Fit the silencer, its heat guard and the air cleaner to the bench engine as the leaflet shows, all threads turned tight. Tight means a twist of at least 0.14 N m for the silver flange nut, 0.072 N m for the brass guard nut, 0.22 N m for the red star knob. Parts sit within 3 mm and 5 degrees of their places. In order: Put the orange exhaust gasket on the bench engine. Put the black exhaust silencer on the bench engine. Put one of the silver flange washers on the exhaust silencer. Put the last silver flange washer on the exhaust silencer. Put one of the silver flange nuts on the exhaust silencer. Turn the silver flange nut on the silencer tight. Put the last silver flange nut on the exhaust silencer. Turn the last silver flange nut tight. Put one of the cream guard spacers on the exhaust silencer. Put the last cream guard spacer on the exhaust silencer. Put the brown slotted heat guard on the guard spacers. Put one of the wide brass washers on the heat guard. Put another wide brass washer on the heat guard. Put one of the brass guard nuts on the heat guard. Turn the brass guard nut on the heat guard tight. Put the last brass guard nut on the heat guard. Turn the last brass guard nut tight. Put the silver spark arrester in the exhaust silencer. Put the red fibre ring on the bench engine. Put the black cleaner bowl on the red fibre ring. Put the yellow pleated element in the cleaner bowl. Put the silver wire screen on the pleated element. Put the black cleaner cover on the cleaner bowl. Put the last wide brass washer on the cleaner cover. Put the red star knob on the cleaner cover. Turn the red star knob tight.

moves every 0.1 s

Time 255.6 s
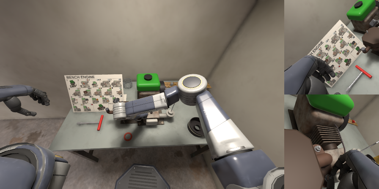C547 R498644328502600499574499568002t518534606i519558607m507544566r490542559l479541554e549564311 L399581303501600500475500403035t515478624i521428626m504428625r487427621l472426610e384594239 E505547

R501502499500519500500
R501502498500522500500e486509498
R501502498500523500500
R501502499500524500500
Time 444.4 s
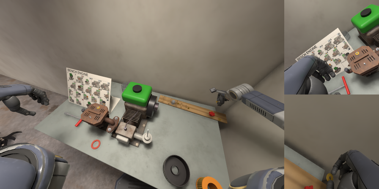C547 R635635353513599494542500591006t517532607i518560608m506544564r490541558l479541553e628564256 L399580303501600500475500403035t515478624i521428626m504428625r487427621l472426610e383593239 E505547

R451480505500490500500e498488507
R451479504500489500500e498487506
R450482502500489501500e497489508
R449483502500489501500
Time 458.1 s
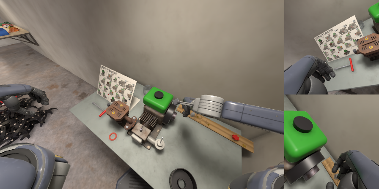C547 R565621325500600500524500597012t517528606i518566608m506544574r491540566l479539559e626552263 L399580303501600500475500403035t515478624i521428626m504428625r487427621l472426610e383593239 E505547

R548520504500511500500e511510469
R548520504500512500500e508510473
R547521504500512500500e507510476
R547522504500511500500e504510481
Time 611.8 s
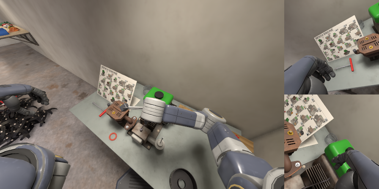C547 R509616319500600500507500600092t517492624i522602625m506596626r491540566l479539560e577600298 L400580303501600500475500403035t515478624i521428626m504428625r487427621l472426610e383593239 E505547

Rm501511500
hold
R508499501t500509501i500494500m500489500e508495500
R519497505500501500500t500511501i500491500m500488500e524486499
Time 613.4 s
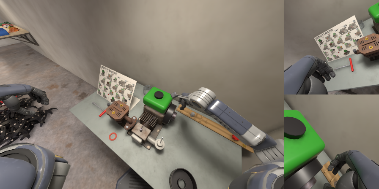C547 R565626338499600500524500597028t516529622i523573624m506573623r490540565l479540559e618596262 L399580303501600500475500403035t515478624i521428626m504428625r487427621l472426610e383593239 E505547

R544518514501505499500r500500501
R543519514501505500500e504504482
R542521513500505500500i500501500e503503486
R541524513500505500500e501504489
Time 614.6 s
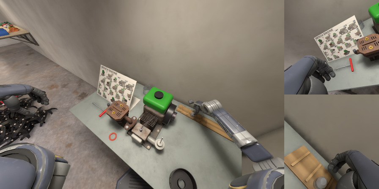C547 R607663352500600500542500591046t515517624i524577625m506577625r490540566l478539559e615606251 L399580303501600500475500403035t515478624i521428626m504428625r487427621l472426610e383593239 E505547

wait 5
R499499499
hold
hold
hold
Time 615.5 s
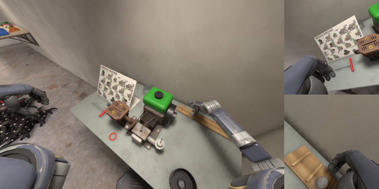C547 R607663353500600500542500591046t515517624i524577625m506577625r490540566l478539559e615606251 L399580303501600500475500403035t515478624i521428626m504428625r487427621l472426610e383593239 E505547

R501506500
R503514500
R502517499
R501516499
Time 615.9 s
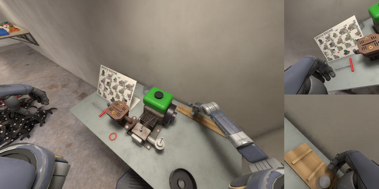C547 R608668353500600500542500591046t515517624i524577625m506577625r490540566l478539559e614608251 L399580303501600500475500403035t515478624i521428626m504428625r487427621l472426610e383593239 E505547

R501514499
R500511499
R500505499
hold
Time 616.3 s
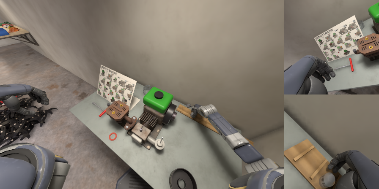C547 R608673353500600500542500591046t515517624i524577625m506577625r490540566l478539559e612610252 L399580303501600500475500403035t515478624i521428626m504428625r487427621l472426610e383593239 E505547

hold
Rt500509500i500491500m500492500
Rt500512500i500488500m500488500
Rt500511500i500488500m500488500
Rt500504499i500498499m500499499
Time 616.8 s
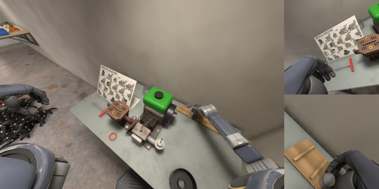C547 R608673353500600500542500591027t515526625i524567626m506568625r490540566l478539559e612610252 L399580303501600500475500403035t515478624i521428626m504428625r487427621l472426610e383593239 E505547

Rt500508498i499498499m500498499r500500498l501501498
Rt501513496i499496498m500496498r500500497
Ri499494499m500494498l501501497
Rt501511497i499493498m500493498r500500497
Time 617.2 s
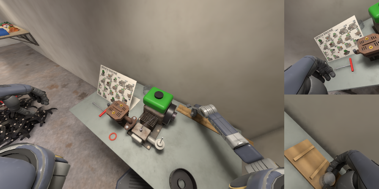C547 R608673353500600500542500591025t515528624i524568625m506568625r490540564l479540558e612610252 L399580303501600500475500403035t515478624i521428626m504428625r487427621l472426610e383593239 E505547

Rr500500497l500500498
Rl500500498
Rr500500497l500500498
R500495499e503495502
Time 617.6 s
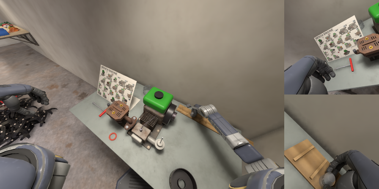C547 R608673353500600500542500591024t516528624i524567625m507567625r490540560l479540555e612610252 L399580303501600500475500403035t515478624i521428626m504428625r487427621l472426610e383593239 E505547

R500487499t501512497i499494499r500501497l500501498e506492502
R500476499
R498466498
R495460497r500501498l500501498
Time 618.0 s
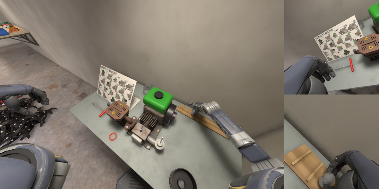C547 R608663352500600500542500591025t516528624i523567625m507567625r490541558l478541553e615607251 L399580303501600500475500403035t515478624i521428626m504428625r487427621l472426610e383593239 E505547

R491458495e509486503
R486458493e509485504
R483460492r500501499e508486505
R479462490
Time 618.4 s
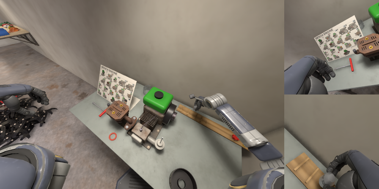C547 R602645350500600500542500591025t516528624i523567625m507567625r490542556l478542551e619600252 L399580303501600500475500403035t515478624i521428626m504428625r487427621l472426610e383593239 E505547

R476464489499500500500
R474466488
R471468488
R469471487500500500500e501489514
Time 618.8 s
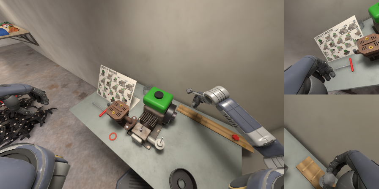C547 R590630345500600500542500591025t516528624i523567625m507567625r490542556l478542551e620596256 L399580303501600500475500403035t515478624i521428626m504428625r487427621l472426610e383593239 E505547

R468473486e500488516
R468474485e498489519
R467476485e496490523
R465478484e493491526
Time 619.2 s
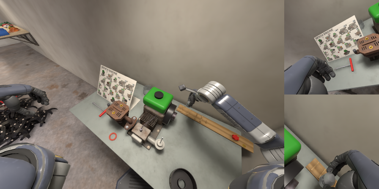C547 R576618339500600500542500591025t516528624i523567625m507567625r490542556l478542551e620592264 L399580303501600500475500403035t515478624i521428626m504428625r487427621l472426610e383593239 E505547

R464479484e490491528
R463480484e488487531
R463482483e491474532
R463483483e491460533
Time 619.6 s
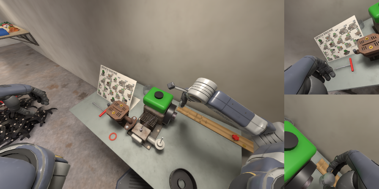C547 R559610332500600500542500591025t516528624i523567625m507567625r490542556l478542551e615585277 L400580303501600500475500403035t515478624i521428626m504428625r487427621l472426610e383593239 E505547

R463484483e487453533
R462486483e482451532
R461487483e476451530 Le500500500
R461489482e471450527
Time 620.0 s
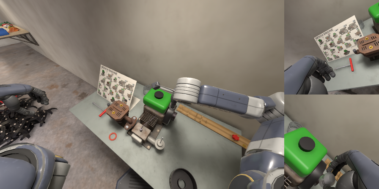C547 R542603325501600500542499591025t516528624i523567625m507567625r490542556l478542551e607563291 L400580303501600500475500403035t515478624i521428626m504428625r487427621l472426610e383593239 E505547

R461490482e464453524
R461492482t500511498m499494498r499501500e460455520
R461495482e457458516
R465501484e460475514
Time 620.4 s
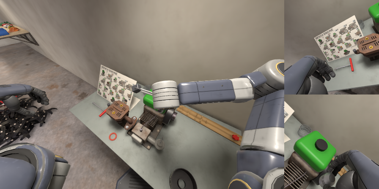C547 R524600317501600500542499591025t515528624i523567625m506567625r490543556l478542551e590543301 L400580303501600500475500403035t515478624i521428626m504428625r487427621l472426610e383593239 E505547

R473507488e468495513
R484508492
R495504496
hold
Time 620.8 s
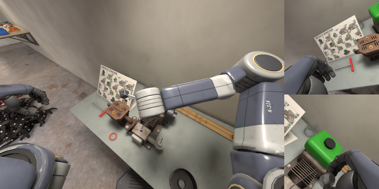C547 R516603314501600500542500591025t515528624i523567625m506567625r490543556l478542551e580542305 L400580303501600500475500403035t515478624i521428626m504428625r487427621l472426610e383593239 E505547

hold
hold
hold
hold
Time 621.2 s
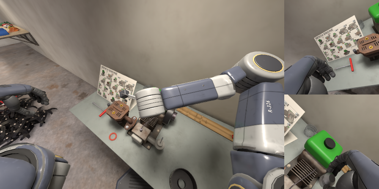C547 R516603314500600500542500591025t515528624i523567625m506567625r490543556l478542551e580542305 L400580303501600500475500403035t515478624i521428626m504428625r487427621l472426610e383593239 E505547

B498505494
B496513485
B493523474
B491532464
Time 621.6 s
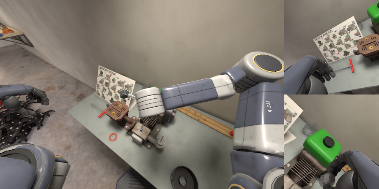C547 R516603314500600500542500591025t515528624i523567625m506567625r490543556l478542551e578542303 L399580303500600500475500403035t515478624i521428626m504428625r487427621l472426610e380593240 E505547

B489540455
R497499499 B488547448
B486552442
B486556437
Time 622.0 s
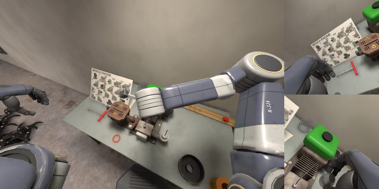C547 R516603314500600500542500591025t515528624i523567625m506567625r490543556l478542551e579542305 L399580303501600500475500403035t515478624i521428626m504428625r487427621l472426610e383593239 E505547

B485559433
B485560432
B485560433
B486558435
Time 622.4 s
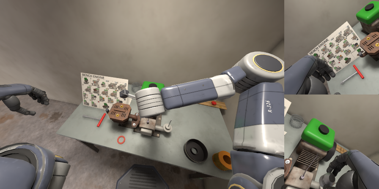C547 R516603314500600500542500591025t515528624i523567625m506567625r490543556l478542551e579542302 L400580303501600500475500403035t515478624i521428626m504428625r487427621l472426610e380593242 E505547

B486554438
B487549444
B489543451
B490536459
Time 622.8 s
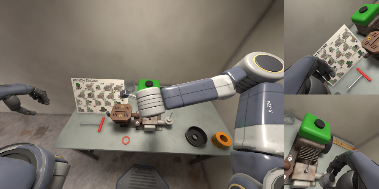C547 R517603314500600500542500591025t515528624i523567625m506567625r490543556l478542551e581542305 L400580303501600500475500403035t515478624i521428626m504428625r487427621l472426610e384593240 E505547

Rt500512497i500494499 B492528469
B495519479
B497509489
hold
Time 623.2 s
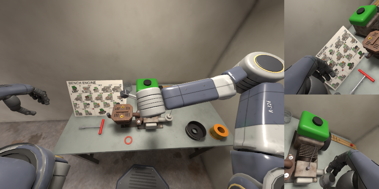C547 R517603314501600500542500591024t514528624i524566625m506567625r490543556l478542551e582542305 L400580303501600500475500403035t515478624i521428626m504428625r487427621l472426610e384593240 E505547

hold
hold
hold
hold
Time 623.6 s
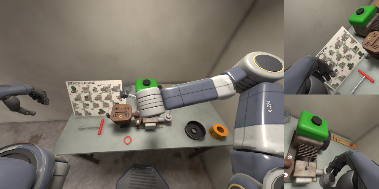C547 R516603314500600500542500591024t514528624i524566625m506567625r490543556l478542551e579542305 L400580303500600500475500403035t515478624i521428626m504428625r487427621l472426610e382593239 E505547

hold
hold
hold
hold
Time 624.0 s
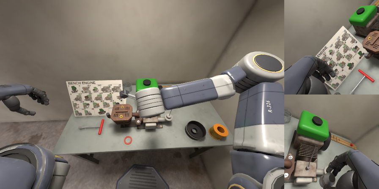C547 R516603314500600500542500591024t514528624i524566625m506567625r490543556l478542551e580542305 L400580303501600500475500403035t515478624i521428626m504428625r487427621l472426610e383593239 E505547

R500499499
R493498501500499500500
R486496503500497500500
R477498505500495500500
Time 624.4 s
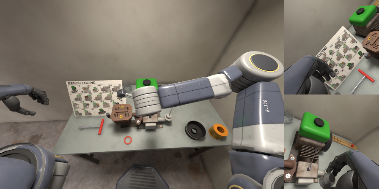C547 R513602315500600500540500592024t514528624i524566625m506567625r490543556l478542551e577542306 L400580303501600500475500403035t515478624i521428626m504428625r487427621l472426610e383593239 E505547

R468500507500494500500
R460503509500492500500t502512497e467501507
R455504510501489501500e467503506
R454506511501488501500e468506505
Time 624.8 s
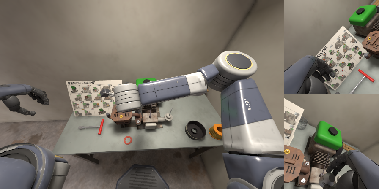C547 R495603319501600500528500596024t515528624i524567625m506567625r490543556l478542551e564543309 L400580303501600500475500403035t515478624i521428626m504428625r487427621l472426610e383593239 E505547

R454508511500487501500e467507503
R454509511500486501500e469509502
R455510511501486501500e470511501
R455512511501486501500e471513500
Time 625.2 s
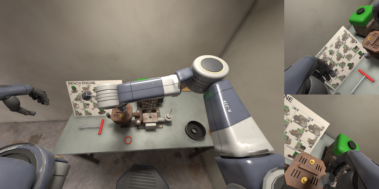C547 R475608325500600500508500600024t515528624i524567625m506567625r490543556l478542551e550547310 L400580303501600500475500403035t515478624i521428626m504428625r487427621l472426610e383593239 E505547

R455514511500487501500e470513498
R456517510500487501500e471515497
R458519510501488501500e472518496
R462523509501489501500e474519495
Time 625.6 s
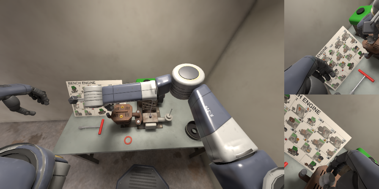C547 R455615330500600500489501599024t515528624i524567625m506567625r490543556l478542551e536554308 L400580303501600500475500403035t515478624i521428626m504428625r487427621l472426610e384593239 E505547

R469526507500491501500e476518494
R480525505500493501500
R490521502501496501500
R497511500501498501500
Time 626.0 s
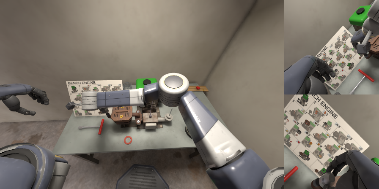C547 R445626332500600500478500598024t515528624i524567625m506567625r490543556l478542551e529560306 L400580303501600500475500403035t515478624i521428626m504428625r487427621l472426610e384593239 E505547

R501503499
hold
hold
R501505500
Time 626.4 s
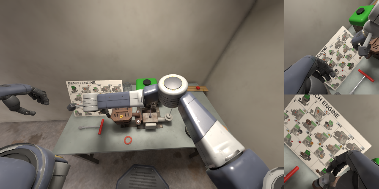C547 R444627332500600500477500597024t515528624i524567625m506567625r490543556l478542551e529561306 L400580303501600500475500403035t515478624i521428626m504428625r487427621l472426610e383593239 E505547

R501510502
R501511501
R501510499
R501509499
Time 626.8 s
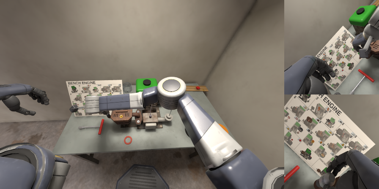C547 R445632333500600500478500597024t515528624i524567625m506567625r490543556l478542551e529564306 L400580303501600500475500403035t515478624i521428626m504428625r487427621l472426610e383593239 E505547

R501507499501500500500
hold
hold
R501499499
Ri498494498
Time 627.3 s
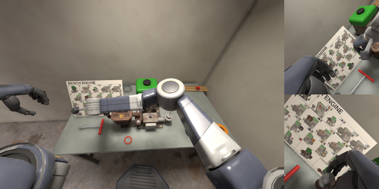C547 R445634333500600501478499597024t515528624i524567625m506567625r490543556l478542551e528565306 L400580303501600500475500403035t515478624i521428626m504428625r487427621l472426610e383593239 E505547

hold
hold
hold
R502499498
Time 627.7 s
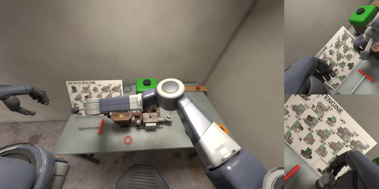C547 R445634333500600501478499597024t515528624i523567625m506567625r490543556l478542551e528565306 L400580303501600500475500403035t515478624i521428626m504428625r487427621l472426610e383593239 E505547

hold
hold
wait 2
R501500499
R500501500
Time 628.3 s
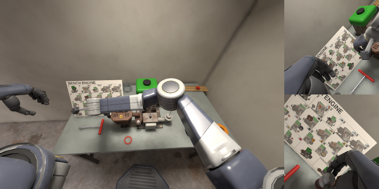C547 R445634333500600501478499597024t515528624i523567625m506567625r490543556l478542551e529565306 L400580303501600500475500403035t515478624i521428626m504428625r487427621l472426610e383593239 E505547

R500502500
R501503499e497499499
R501504499
R501503499
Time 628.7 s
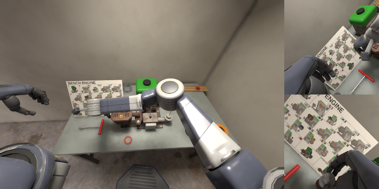C547 R445636333500600501478499597024t515528624i523567625m506567625r490543556l478542551e528565306 L400580303501600500475500403035t515478624i521428626m504428625r487427621l472426610e383593239 E505547

R501503499
R501502499
hold
hold
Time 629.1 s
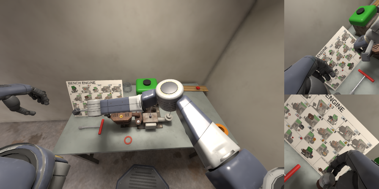C547 R444636333500600501478499597024t515528624i523567625m506567625r490543556l478542551e528566306 L400580303501600500475500403035t515478624i521428626m504428625r487427621l472426610e383593239 E505547

Rt502525491i499487496m500489496r500500501l501500501
Rt505540480i498479492m500481491
Rt506547474i497475490m500477489
Rt506547473i496473489m499476488
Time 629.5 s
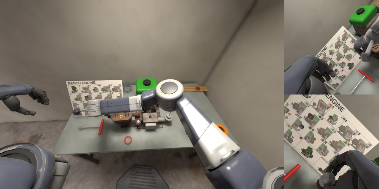C547 R445637333500600501478499597022t515529624i524566625m508567624r490543557l478542552e528566306 L400580303501600500475500403035t515478624i521428626m504428625r487427621l472426610e383593239 E505547

Rr500500499l500500499
R501500499
Ri501471488m506479490
hold
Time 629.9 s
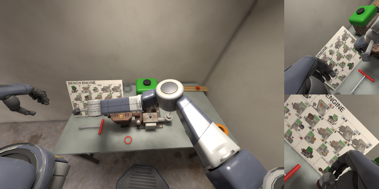C547 R445637333500600501478499597020t520530623i518568625m501563624r490543556l478542551e528566306 L400580303501600500475500403035t515478624i521428626m504428625r487427621l472426610e384593239 E505547

R502501499t500545474i502470488
R500503498
R499504498t499547473i499473489
R500505498
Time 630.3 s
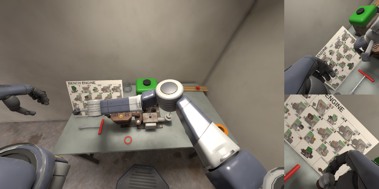C547 R444637334500600501478499597021t511529623i527564625m512567625r490543556l478542551e528566306 L400580303501600500475500403035t515478624i521428626m504428625r487427621l472426610e383593240 E505547

R501506498t505548473i496476490m494476488
R502507499t512546474i492480492m492474487
R503508499t518545475i492483493m492472486
R504509499t521545475i494482492
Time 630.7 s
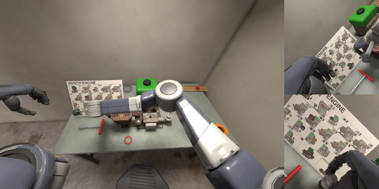C547 R444637334499600501477498597019t502531621i524561624m511568625r490543556l478542551e528567306 L400580303501600500475500403035t515478624i521428626m504428625r487427621l472426610e384593240 E505547

R505510500t523545474
hold
Rt517546475i496479491m497474488
hold
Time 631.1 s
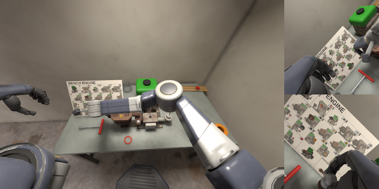C547 R443637334499600502477498597021t506530623i522563625m511568625r490543556l478542551e527567306 L400580303501600500475500403035t515478624i521428626m504428625r487427621l472426610e383593240 E505547

hold
R505512499
R505513499
R505514499
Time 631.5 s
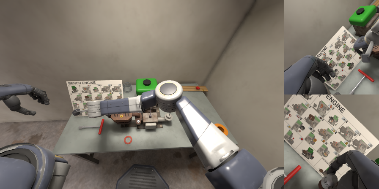C547 R443637334499600502477498597020t504530622i521563625m511568625r490543556l478542551e527567306 L400580303501600500475500403035t515478624i521428626m504428625r487427621l472426610e383593240 E505547

R505515499
R506516500
R506517500
hold
hold
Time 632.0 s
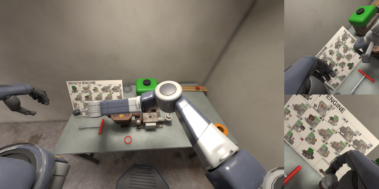C547 R443638334498600502477497597020t503530622i521563624m511568624r490543556l478542551e527568307 L400580304501600500475500403035t515478624i521428626m504428625r487427621l472426610e383593241 E505547

R506514500
R506511500
R506508500
R506505500
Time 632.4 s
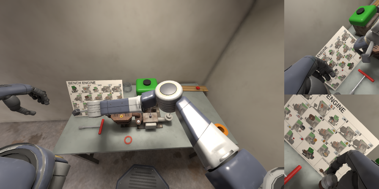C547 R444637334499600502477498597020t504530622i521563624m511568625r490543556l478542551e528567306 L400580303501600500475500403035t515478624i521428626m504428625r487427621l472426610e384593240 E505547

R506503500
R506500499
hold
Ri499477490
